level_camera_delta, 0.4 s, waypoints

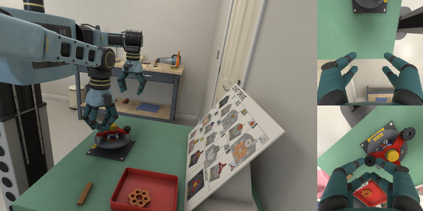R -165 288 543, 0 100 0, 71 0 71, 20, tips 19 -18 131, 19 18 131, -19 7 127, -19 -7 127. L -103 228 803, 0 100 0, -98 0 20, 60, tips 18 38 131, 19 -38 131, -19 -38 131, -19 38 131. Base. Camera 403, 3 34 94, 100 -9 0

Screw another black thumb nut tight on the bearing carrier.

R501506498500500500485t500509497i500488496m500498499r500502499 L500500500500500500501t500500500i500500500m500500500r500500500 B500500500
